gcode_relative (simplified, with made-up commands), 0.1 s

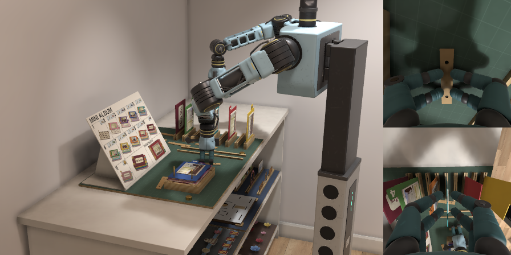R 529 -231 1039, 0 0 -100, -99 -15 0, 13, tips 19 -15 131, 19 15 131, -19 14 131, -19 -14 131. L 418 74 822, 0 0 -100, 45 -89 0, 9, tips 19 12 109, 19 -13 108, -19 -13 109, -19 12 108. Base. Camera -546 1863 1669, 48 -82 -32, -87 -50 0

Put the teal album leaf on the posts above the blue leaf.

T1 G91 G1 X0.2 Y0.1 Z-9.3 A0.0 B0.0 C0.0 S13.0
T2 G91 G1 X0.1 Y0.1 Z4.5 A0.0 B0.0 C0.0 S0.0
